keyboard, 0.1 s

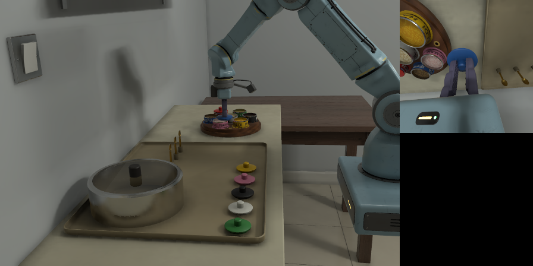R 66 355 1326, 0 100 -1, -7 -1 -100, 15. Base. Camera 457, -2 30 95, 100 5 0

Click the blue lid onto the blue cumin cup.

> a6 r2 w23 x15
